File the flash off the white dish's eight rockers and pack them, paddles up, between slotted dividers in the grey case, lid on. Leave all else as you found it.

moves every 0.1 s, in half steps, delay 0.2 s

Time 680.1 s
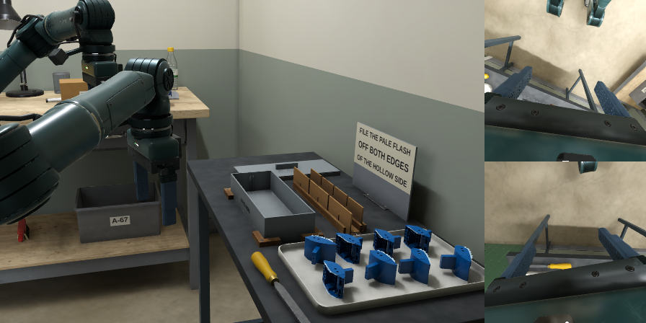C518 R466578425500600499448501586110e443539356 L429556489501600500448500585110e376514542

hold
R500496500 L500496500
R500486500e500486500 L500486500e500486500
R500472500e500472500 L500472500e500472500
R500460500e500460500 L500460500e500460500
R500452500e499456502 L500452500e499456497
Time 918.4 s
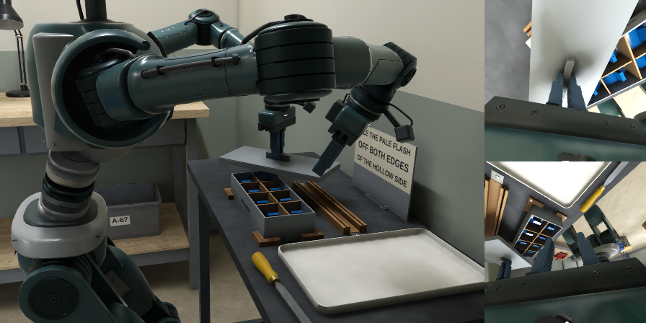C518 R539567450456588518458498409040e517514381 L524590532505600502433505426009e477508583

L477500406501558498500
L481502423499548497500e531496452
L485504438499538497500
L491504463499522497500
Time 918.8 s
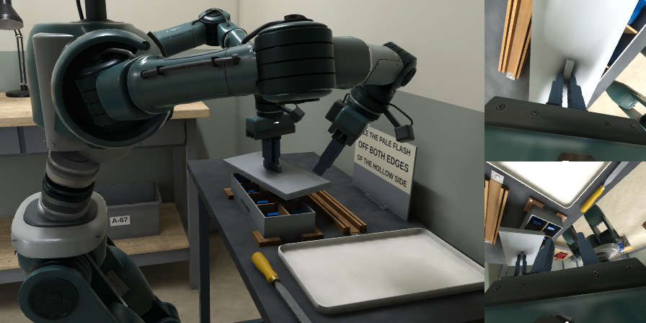C518 R539567450456588518458498409040e517513381 L520590512507600501408506460009e484508573

L497506479500512500500
hold
L499500497500502500500
hold
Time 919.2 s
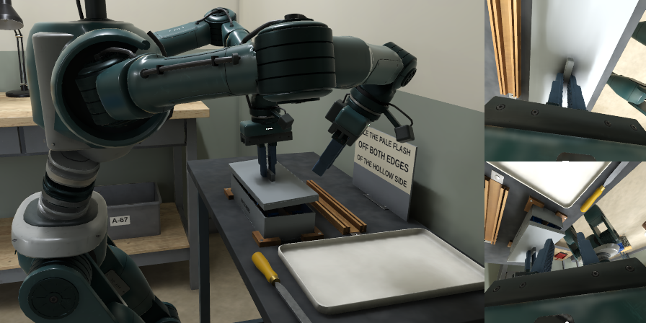C518 R539567450456588519458498409040e517513381 L518591505508600500403507475009e487509569

hold
L502500501
L501504503
L498508504497498501500
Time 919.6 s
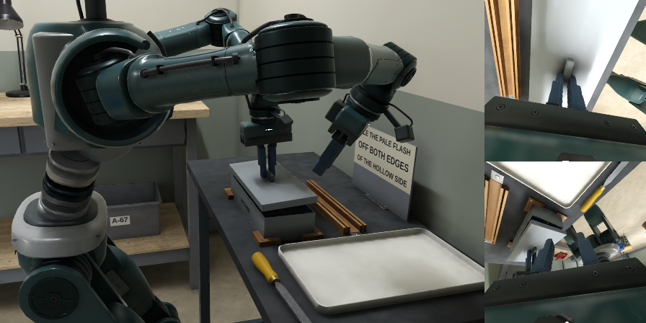C518 R539567450456588519458498409040e517513381 L518591504508600500403508475009e487508569

L496510505
L498512504
L500512500
L503510499499500502500
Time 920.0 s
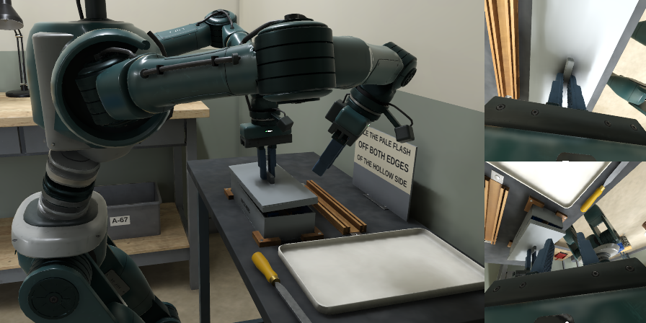C518 R539567450456588519458498409040e517513381 L518593505507600499404507474009e487510570

L503506497500500504500
L503506497500500504500
L503506497502500505500
L503508499502500505500
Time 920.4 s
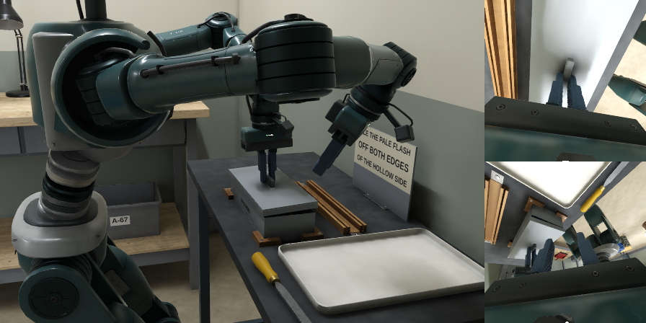C518 R539567450456588519458498409040e517513381 L518595505505600499403505474009e487511570

L500508500500500504500
L499508502500500504500
L499508502
L500508500501500503500
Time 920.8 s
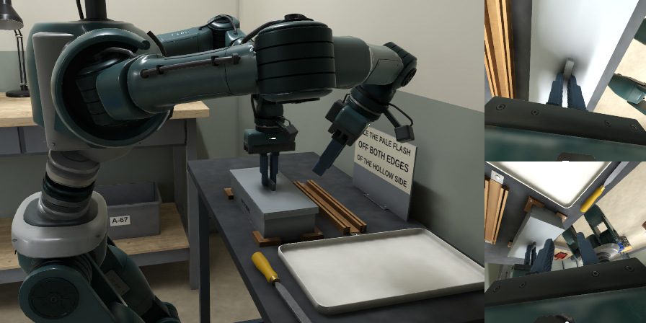C518 R539567450456588519458498409040e517513381 L518597505502600499403502474009e488513569

L500508500
L500510500
L500510500
L500512500
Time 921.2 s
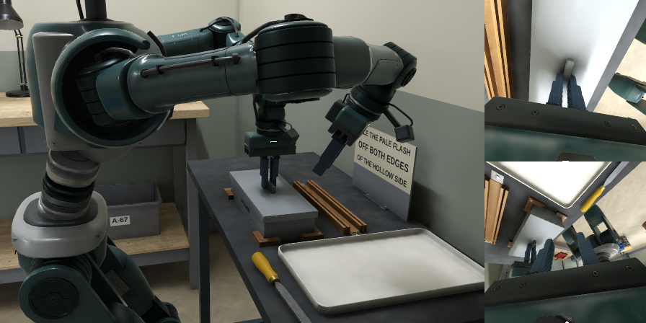C518 R539567450456588519458498409040e517513381 L518598505500600500403500474009e489514568

L500500500
hold
hold
hold
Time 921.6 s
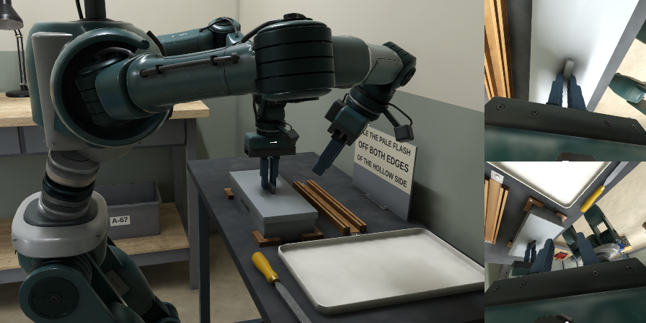C518 R539567450456588519458498409040e517513381 L518598505500600500403500474009e489514568

hold
hold
L500500500500500500517
hold
hold
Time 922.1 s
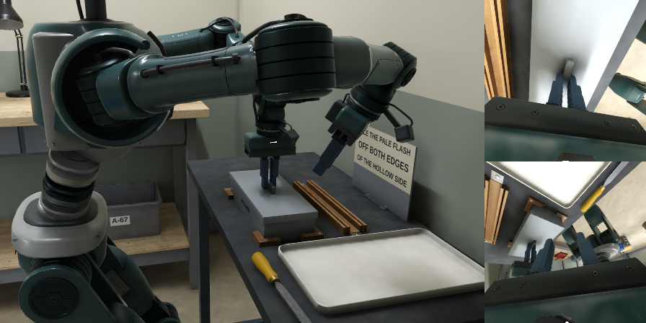C518 R539567450456588519458498409040e517513381 L519598505500600500403500474009e489514568

hold
hold
hold
L500496500
L500488500
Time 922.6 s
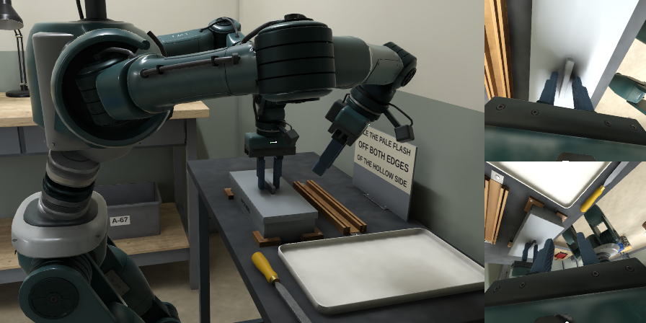C518 R539567450456588519458498409040e517513381 L518598505500600500403500474026e489514568

L500476504
L499462513
L497452530
L498444552
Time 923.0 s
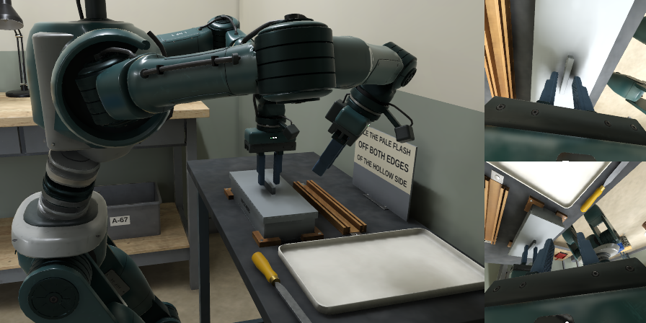C518 R539567450456588519458498409040e517513381 L518594506501600500403501474026e488512570

L499442574
L496444595
L496450599499502502534
L496458591e437486559
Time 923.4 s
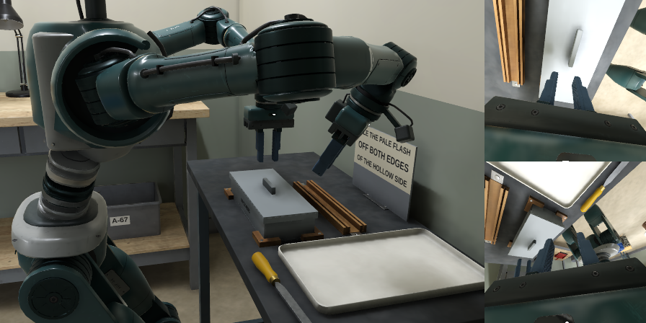C518 R539567450456588519458498409040e517513381 L518582521501600500403501474026e478506582

L498466572500500500500e450488541
L498476552e463492527
L499488530
L500494513
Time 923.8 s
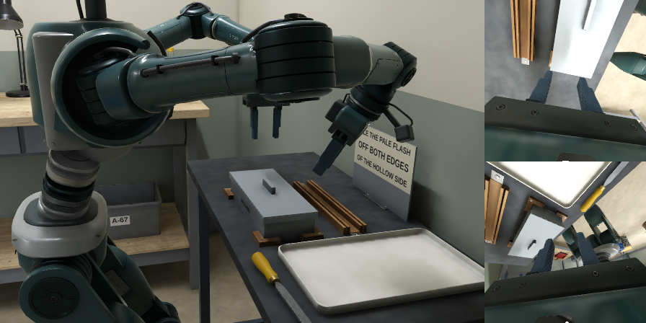C518 R539567450456588519458498409040e517513381 L517574537500600499403500474054e466504591

hold
L500500500
hold
hold
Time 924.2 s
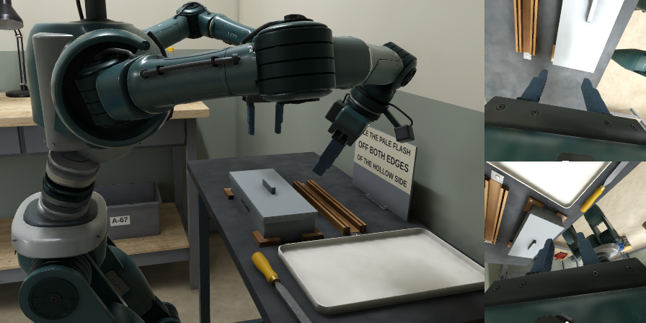C518 R539567450456588519458498409040e517514381 L517573538500600500403500474060e465504592

hold
hold
hold
hold
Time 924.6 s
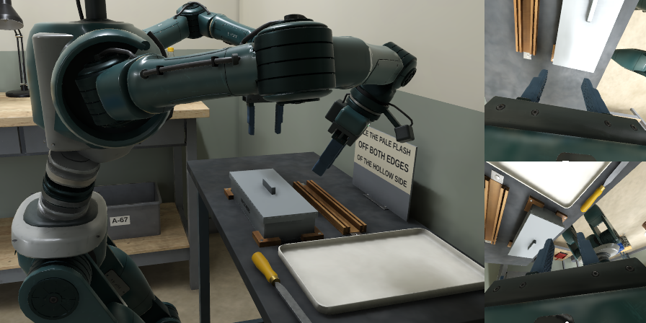C518 R539567450456588519458498409040e517514381 L517573539500600500403500474060e465504592

hold
hold
hold
hold
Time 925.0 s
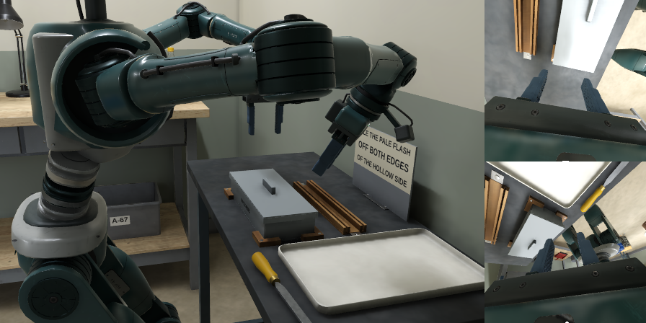C518 R539567450456588519458498409040e517514381 L517573539500600500403500474060e465504592

done
